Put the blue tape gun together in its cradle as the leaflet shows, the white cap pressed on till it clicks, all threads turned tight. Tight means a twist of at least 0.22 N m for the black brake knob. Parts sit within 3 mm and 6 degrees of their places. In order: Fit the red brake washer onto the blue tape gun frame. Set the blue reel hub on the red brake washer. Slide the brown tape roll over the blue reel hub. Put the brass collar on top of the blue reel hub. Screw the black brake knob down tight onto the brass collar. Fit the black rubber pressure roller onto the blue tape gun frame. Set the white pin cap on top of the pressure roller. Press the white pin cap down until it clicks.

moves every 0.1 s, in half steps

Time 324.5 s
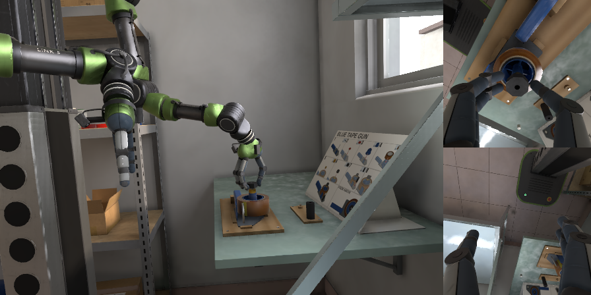C505 R448523395500600500470500595126t500425646i512574647m488574647e380453355 L522553483500600499576501565043t500531645i512470646m488470647e430472500

L502498500500370498500i500500501
L500498502500370500500
L498498502502370500500
L498498502502370502500
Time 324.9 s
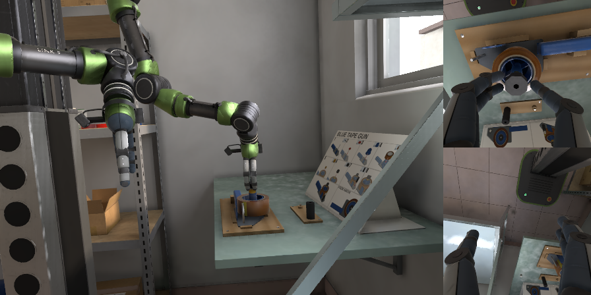C505 R448523395500600500470500595126t500425646i512574647m488574647e380453355 L522553483501600500509500600043t500531645i512470647m488470647e442469495

L498498500500370502500
L498498500500370502500
L498498502500370502500
L498498502500372502500
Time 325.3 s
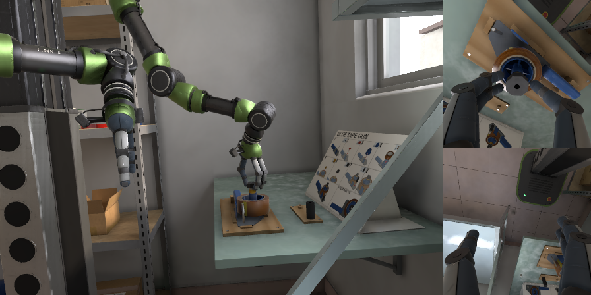C505 R449523395500600500470500595126t500425646i512574647m488574647e380453355 L522553483501600500436501577043t500531645i512470647m488470647e455464493

L498498502500372502500
L498498502500372500500
L498496502500370500500
L496498501500370502500
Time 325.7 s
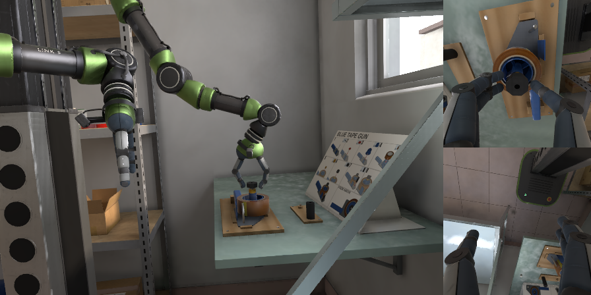C505 R449523395500600500470500595126t500425646i512574647m488574647e380453355 L522553483501600501401501510043t500531645i512470647m488470647e462462495

L498498502498370502500
L498500502498370500500
L498498502498370500500
L498498500498372500500
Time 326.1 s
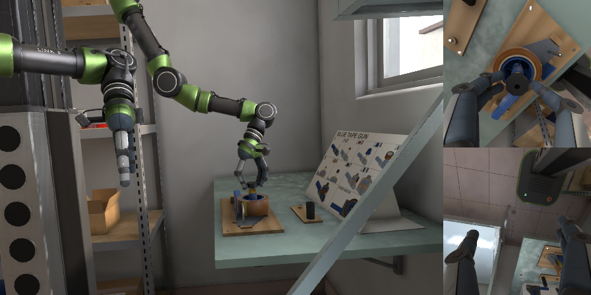C505 R449523395500600500470500595126t500425646i512574647m488574647e380453355 L522553483501600501422501438043t500531645i512470647m488470647e457464500

L498498500498372500500
L498498500498370500500
L498498500498370500500
L498498500498370500500
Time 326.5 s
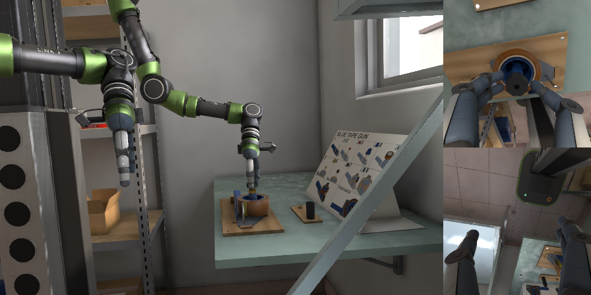C505 R448523395500600500470500595126t500425646i512574647m488574647e380453355 L522553482500600501488501401043t500531645i512470647m488470647e444469503

L498500502498372500500
L498500502500372500500
L498498500498390498500
L498498498498432498500
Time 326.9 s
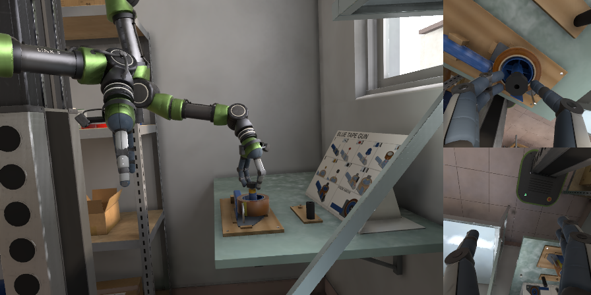C505 R448523395500600500470500595126t500425646i512574647m488574647e380453355 L522553482500600500556500417043t500531645i512470647m488470647e431472503

L500498500498470498500
L500500500500492498500
hold
hold
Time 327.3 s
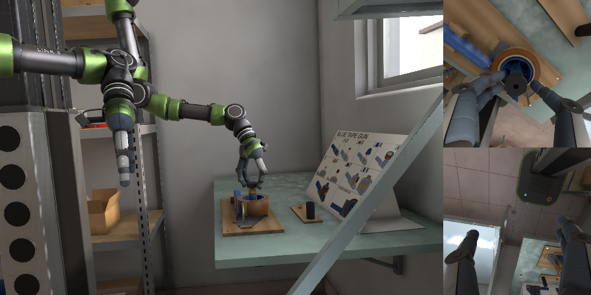C505 R448523395500600500470500595126t500425646i512574647m488574647e380453355 L522553482501600500562499422043t500531645i512470647m488470647e429472503

L498498502500502500500t500497501i500504500m500504500
L498498502500504500500t500496501i500506500m500505500
L498498502500506500500t500495500m500505500
L498500502500506500500t500494500i500506500m500505500
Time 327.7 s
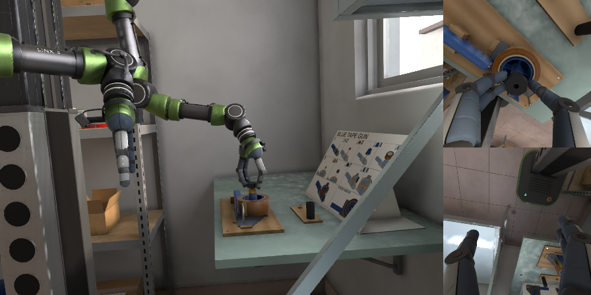C505 R448523395500600500470500595126t500425646i512574647m488574647e380453355 L522553482501600500560500420034t500527646i512475647m488475647e429472504

L498500502500508500500t500494500i500506500m500505500
L498500500500514500500t500495500i500506500m500505500
L498500500500548500500t500494498i500505499m500504499
L498500500502586500500t500483493i500512495m500512495
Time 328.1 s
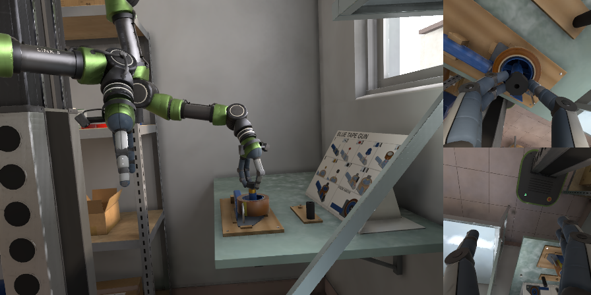C505 R448523395500600500470500595126t500425646i512574647m488574647e380453355 L522553483500600500546500411029t500524646i512478647m488477647e431472504

L498500500500616500500t500474488i500520492m500520492
L500498500500626500500t500472487i500522491m500522492
L500498502500630502500
L500498502500630502500t500474488
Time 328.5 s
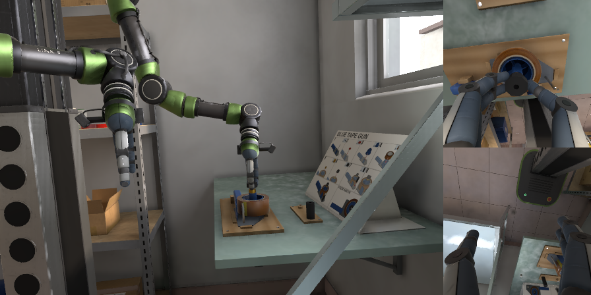C505 R448523395500600500470500595126t500425646i512574647m488574647e380453355 L522553482501600501473501404027t500522645i512479646m488477646e443469503

L498498502500630502500i500521492
L498498502500630502500
L497498503500630502500
L497498503500630502500
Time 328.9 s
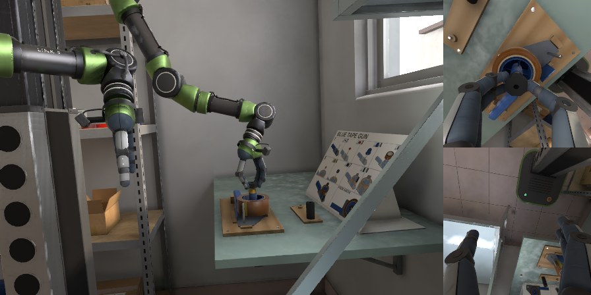C505 R449523395500600500470500595126t500425646i512574647m488574647e380453355 L522553482501600500413501450026t500522645i512479646m488477646e456465501

L497496503500630500500
L498498502502630500500
L500498502502630500500
L500498502502628500500
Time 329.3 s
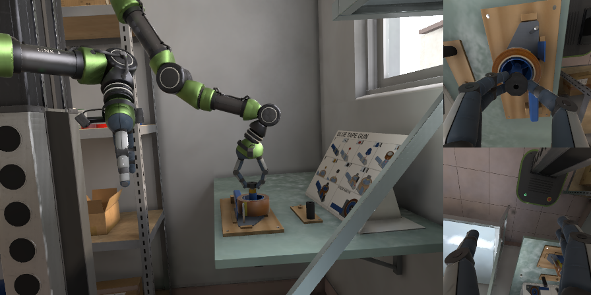C505 R449523395500600500470500595126t500425646i512574647m488574647e380453355 L522553483501600500403501525026t500522645i512479646m488477646e461462496

L500498502502628500500
L500498502502630500500
L500498502502630500500
L500498502502630500500
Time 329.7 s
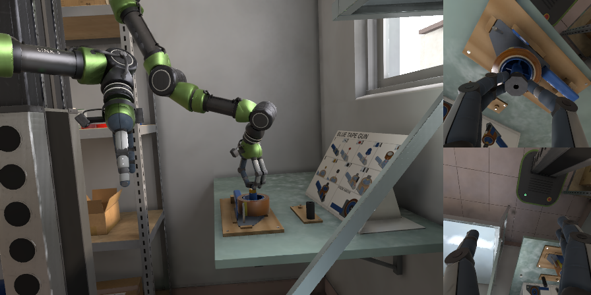C505 R448523395500600500470500595126t500425646i512574647m488574647e380453355 L522553483500600499448501586026t500522645i512479646m488477646e456464493

L500498502502630500500
L498498502500630500500
L498498502500630498500
L498498500500630498500
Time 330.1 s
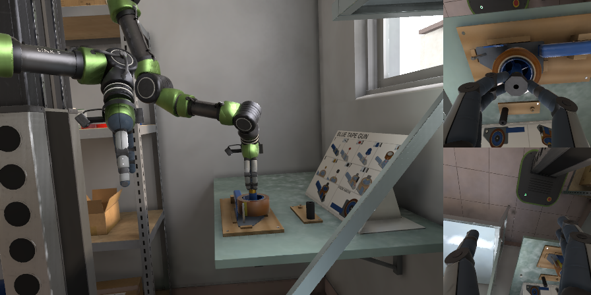C505 R448523395500600500470500595126t500425646i512574647m488574647e380453355 L522554483500600499523501597026t500522645i512479646m488477646e444469495

L500498500502630498500
L498498500502630498500
L498498502500628498500
L498498502500626498500
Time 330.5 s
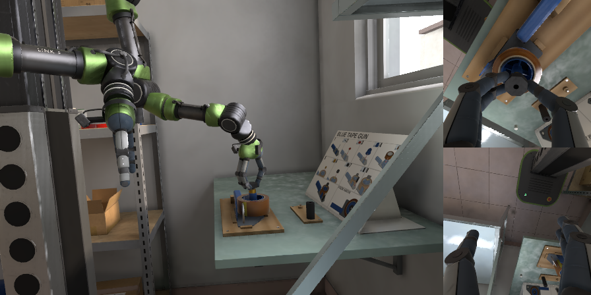C505 R449523395500600500470500595126t500425646i512574647m488574647e380453355 L522554483499600500585501553026t500522645i512479646m488477646e431472500

L498498502500618498500
L498498502500608498500
L500498502498588498500
L502498502498554498500
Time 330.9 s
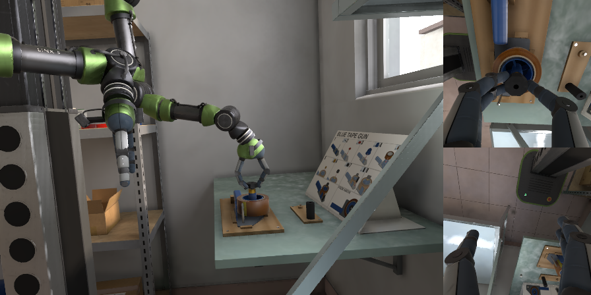C505 R448523395500600500470500595126t500425646i512574647m488574647e380453355 L522554483500600500600500495026t500522645i512479646m488477646e425472503

hold
hold
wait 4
L498496502
hold
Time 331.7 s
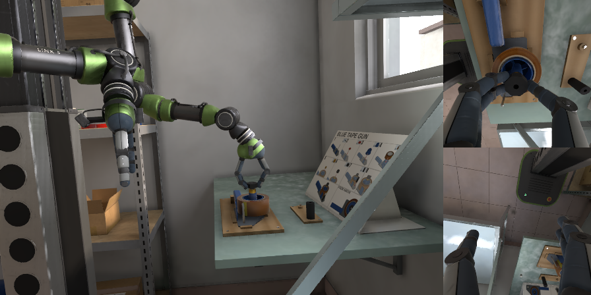C505 R448523395500600500470500595126t500425646i512574647m488574647e380453355 L522553483500600500599500489026t500522645i512479646m488477646e424472503

hold
L500496502t500478491i500518493m500519493
L500496502500498498500t500491497i500508498m500508498
L500496502500496498500t500501500i500499500m500499500
L500496502500494498500t500502500i500498500m500498500
L498498502500492500500t500502500i500497500m500497500
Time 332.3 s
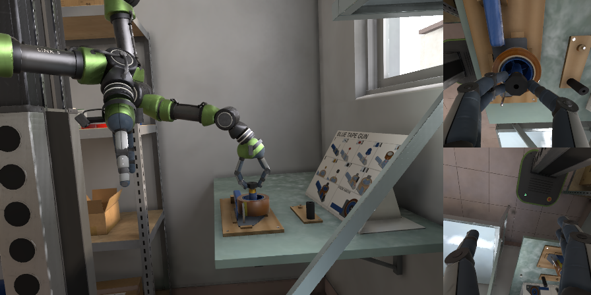C505 R448523395500600500470500595126t500425646i512574647m488574647e380453355 L522553483500600500600500491031t500524645i512477647m488475647e424472503

L498498502500488500500t500503500i500497500m500497500
L496500501500462502500t500506500i500493500m500495500
L498500502500432500500i500494500m500497500
L498500500500406500500i500496500m500498500
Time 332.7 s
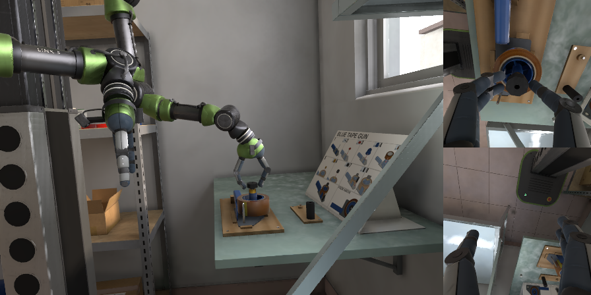C505 R448523395500600500470500595126t500425646i512574647m488574647e380453355 L522553483499600500599501511041t500529645i512471647m488471647e425472503

L500498500500388498500
L500498500500378498500
L502498502500372498500
L502498502500370498500
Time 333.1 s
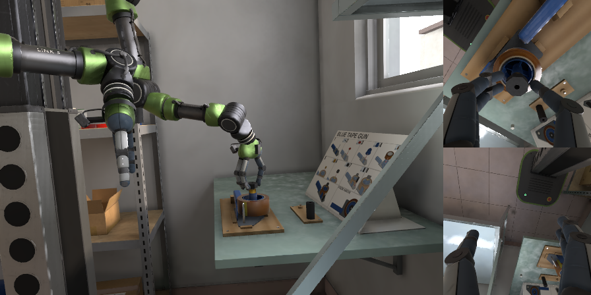C505 R448523395500600500470500595126t500425646i512574647m488574647e380453355 L522553483500600500570500572043t500531645i512470647m488470647e432471499

L502498502500370500500
L500498500500370500500
L498498500500370502500
L496498499500370502500
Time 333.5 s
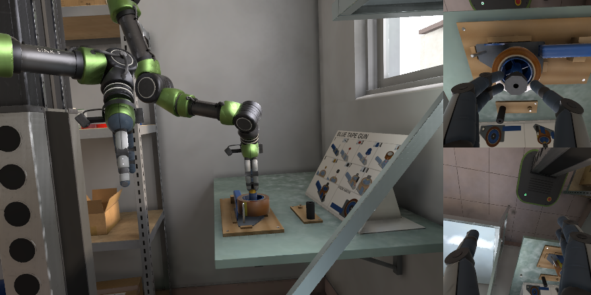C505 R449523395500600500470500595126t500425646i512574647m488574647e380453355 L522553483501600499499501600043t500531645i512470647m488470647e446468494

L496498501500370502500
L498498502500372502500
L498498502500372502500
L498498502500372502500
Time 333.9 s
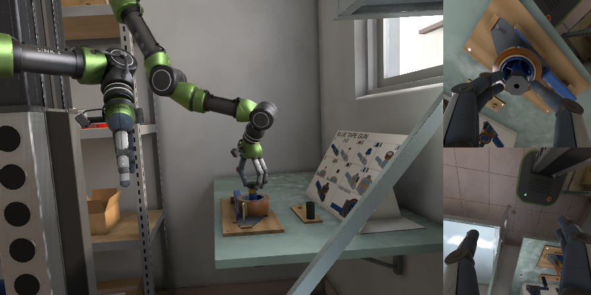C505 R449523395500600500470500595126t500425646i512574647m488574647e380453355 L522553483501600499429501571043t500531645i512470647m488470647e458463493

L498498502500370502500
L498498502500370502500
L498498502500370502500
L498498502500370500500
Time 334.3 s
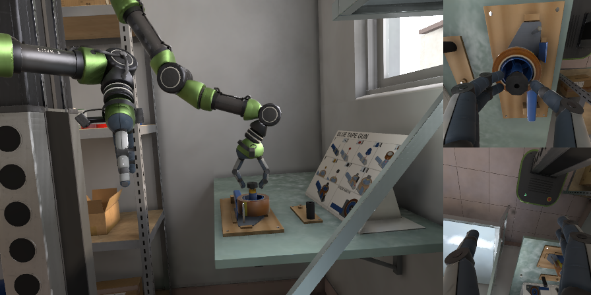C505 R449523395500600500470500595126t500425646i512574647m488574647e380453355 L522553483501600500400501501043t500531645i512470647m488470647e462462497

L498498502498370500500
L498498502498372500500
L498498500498372500500
L498498500498372500500
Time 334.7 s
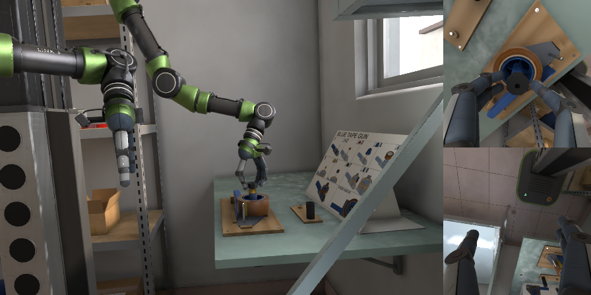C505 R448523395500600500470500595126t500425646i512574647m488574647e380453355 L522553483501600501428501431043t500531645i512470647m488470647e454465501

L498498500498370500500
L498498502498370500500
L498498502498370500500
L498500502498370500500
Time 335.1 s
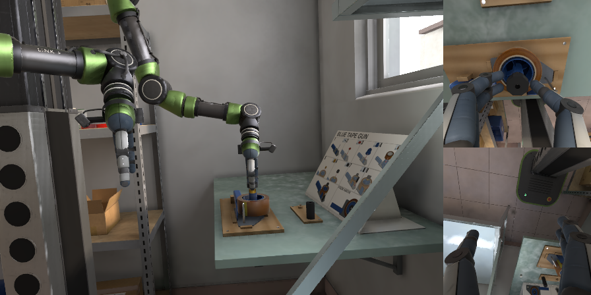C505 R448523395500600500470500595126t500425646i512574647m488574647e380453355 L522553483500600501498501400043t500531645i512470647m488470647e441470503

L498500500498370500500
L498498500498392498500
L498498498498432498500
hold
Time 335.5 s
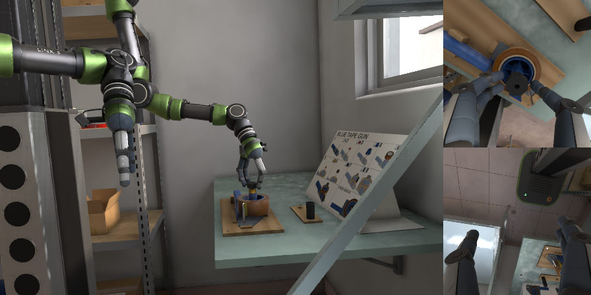C505 R448523395500600500470500595126t500425646i512574647m488574647e380453355 L522553483500600500559500419043t500531645i512470647m488470647e430472504

hold
hold
hold
hold
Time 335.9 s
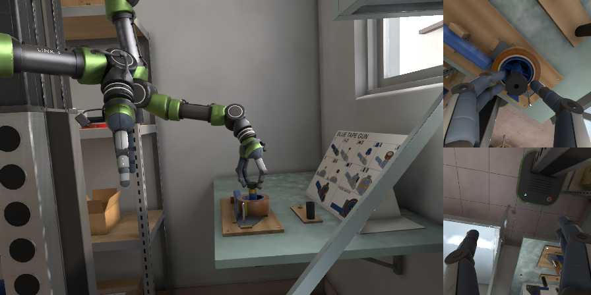C505 R448523395500600500470500595126t500425646i512574647m488574647e380453355 L522553483500600500562499421043t500531645i512470647m488470647e429472504

hold
L496500501
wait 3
L498500502500502500500t500496501i500506500m500505500
L498500502500504500500
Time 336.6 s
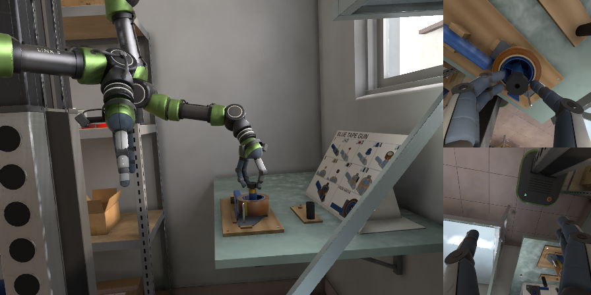C505 R448523395500600500470500595126t500425646i512574647m488574647e380453355 L522553483500600500562499421042t500530645i512471647m488471647e429472504

L500500502500504500500t500496500m500505500
L500498500500506500500t500495500i500506500m500505500
L500498500500506500500t500494500i500506500m500505500
L498498500500514500500t500499500i500506500m500505500
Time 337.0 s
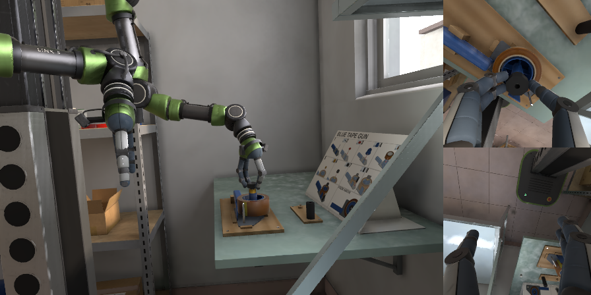C505 R448523395500600500470500595126t500425646i512574647m488574647e380453355 L522553483500600500559500419031t500525646i512478647m488477647e429472504

L498500502500548500500t500495498i500504499m500504499
L498500502500588500500t500484494i500512496m500512496
L498500500500616500500t500473489i500519493m500519493
L498498500500626500500t500471487i500521492m500521492
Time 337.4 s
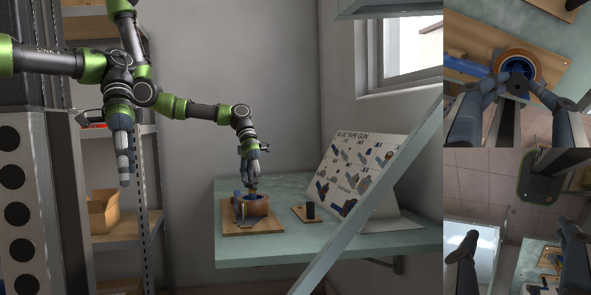C505 R448523395500600500470500595126t500425646i512574647m488574647e380453355 L522554483500600500521500402027t500524645i512480647m488479646e436471504

L498498502500628500500t500471487i500521491
L498498502500630500500m500522491
L498498502500630502500t500472488
L498498502500630502500
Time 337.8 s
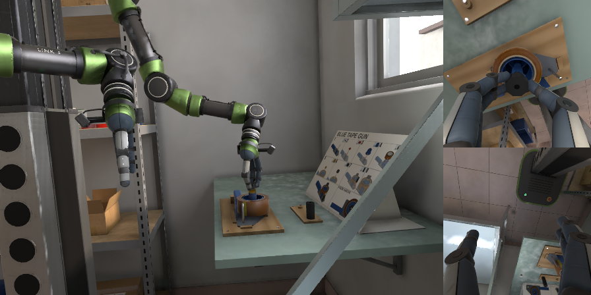C505 R449523395500600500470500595126t500425646i512574647m488574647e380453355 L522554483501600500447501415026t500523645i512480646m488479646e450467502

L497498503500630502500
L497498503500630502500
L497498503502630500500
L497498503502630500500
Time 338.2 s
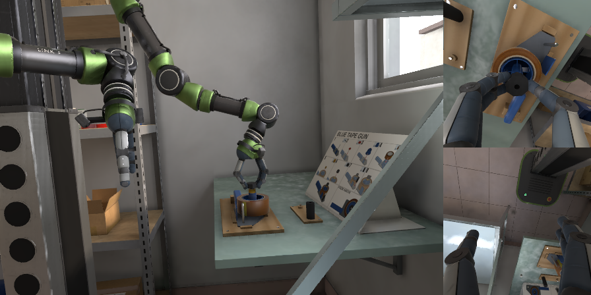C505 R449523395500600500470500595126t500425646i512574647m488574647e380453355 L522554483501600499405501468026t500523645i512480646m488479646e460463498

L497498503502630500500
L499498504502630500500
L499498504502628500500
L499498504502628500500
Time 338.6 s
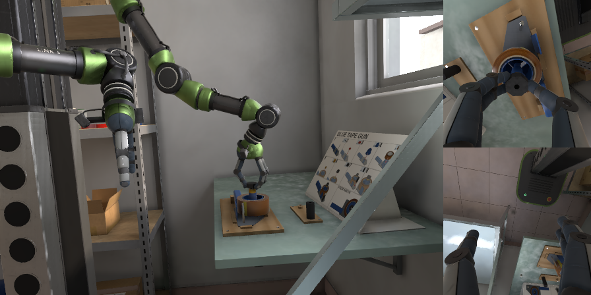C505 R448523395500600500470500595126t500425646i512574647m488574647e380453355 L522554483501600499414501552026t500523645i512480646m488479646e460462494

L497498503502630500500
L499498504502630500500
L499498504502630500500
L499498504502630500500
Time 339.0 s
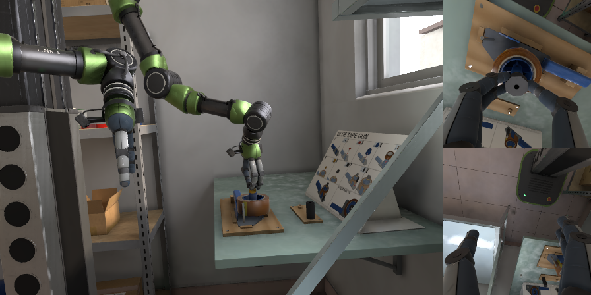C505 R448523395500600500470500595126t500425646i512574647m488574647e380453355 L522554483500600499475501597026t500523645i512480646m488478646e451466493

L497498503502630498500
L499498504500630498500
L500498502500630498500
L500498502500630498500
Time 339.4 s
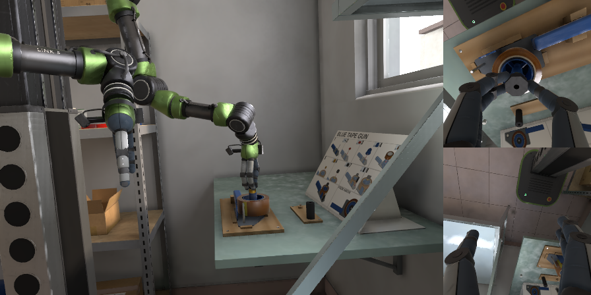C505 R448523395500600500470500595126t500425646i512574647m488574647e380453355 L522554483500600499542501591026t500523645i512480646m488478646e437470497

L498498502500630498500
L498498502500628498500
L498498502498618498500
L500498502498606498500
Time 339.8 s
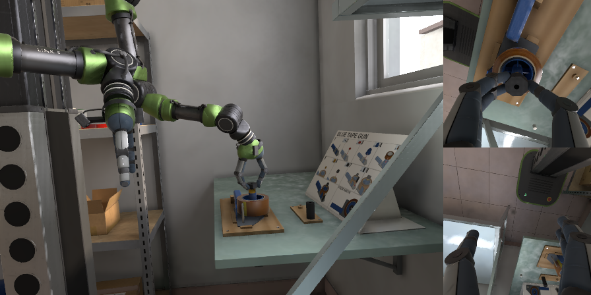C505 R448523395500600500470500595126t500425646i512574647m488574647e380453355 L522554483499600500596501527026t500523645i512480646m488478646e427472502

L500498502498586498500
L500498502498554498500
hold
hold
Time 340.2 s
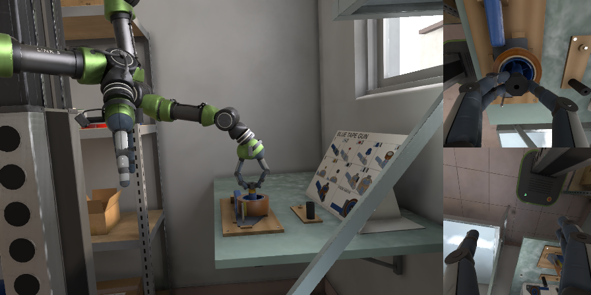C505 R448523395500600500470500595126t500425646i512574647m488574647e380453355 L522554483500600501599500489026t500523645i512480646m488478646e424472503

hold
L500498502498500500500
hold
hold
L500498502498496500500t500477491i500519493m500520493
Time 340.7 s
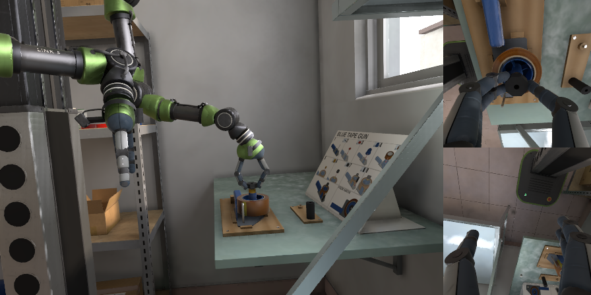C505 R448523395500600500470500595126t500425646i512574647m488574647e380453355 L522554483500600501599500488026t500523645i512480646m488478646e424472503

Lt500490497i500508498m500509498
L500498502498494500500t500501500i500499500m500499500
L500498502498492500500t500502500i500498500m500498500
L498498502498492500500t500502500i500497500m500497500
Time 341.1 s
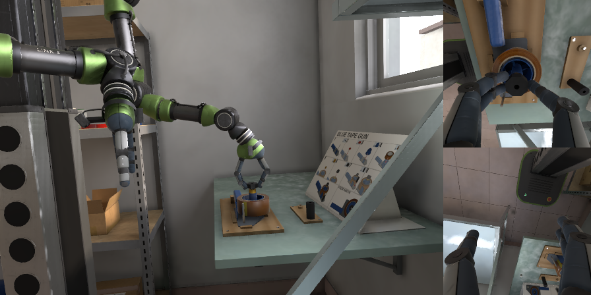C505 R448523395500600500470500595126t500425646i512574647m488574647e380453355 L522554483501600500600499491031t500525645i512478647m488476647e424472503

L498500502498486500500t500503500i500497500m500497500
L496500499500460502500t500506500i500493500m500495500
L498500500500432502500
L500498500500406500500t500503500
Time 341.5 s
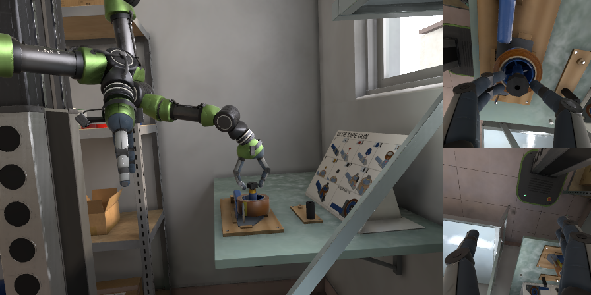C505 R448523395500600500470500595126t500425646i512574647m488574647e380453355 L522554483499600500599501517042t500531645i512472647m488471647e425472503

L500498500500388500500
L500498500500376498500i500499500
L502498500500372498500
L502498502500370498500
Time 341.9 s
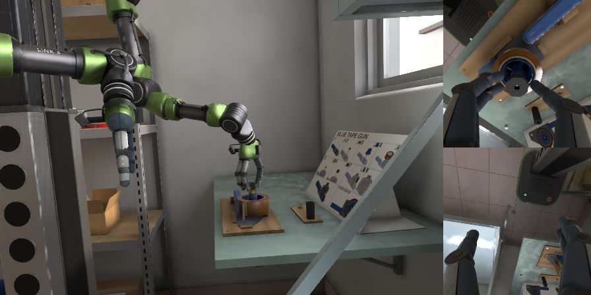C505 R448523395500600500470500595126t500425646i512574647m488574647e380453355 L522554483500600499562501578043t500531645i512471647m488470647e433471499

L500498502500370500500
L500498502502370500500
L498498500502370502500
L498498500500370502500
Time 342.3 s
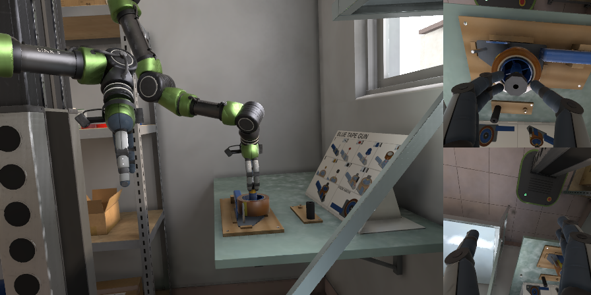C505 R448523395500600500470500595126t500425646i512574647m488574647e380453355 L522554483501600500489500599043t500531645i512470647m488470647e446468494

L498498502500370502500
L498498502500372502500
L498498502500372502500
L498498502500372502500
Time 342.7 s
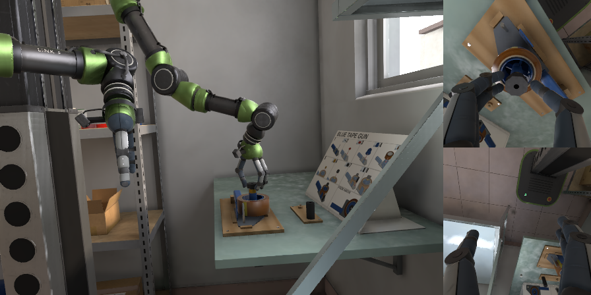C505 R449523395500600500470500595126t500425646i512574647m488574647e380453355 L522554483501600500423501564043t500531645i512470647m488470647e458463493

L498498502500370502500
L498498502500370500500
L496498501500370500500
L498498502500370500500
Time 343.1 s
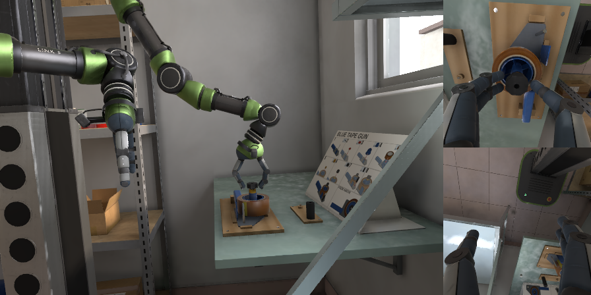C505 R449523395500600500470500595126t500425646i512574647m488574647e380453355 L522554483501600500400501501043t500531645i512470647m488470647e462462497

L498498502498372502500
L498498502498372502500
L498498500498370500500
L496498499498370500500
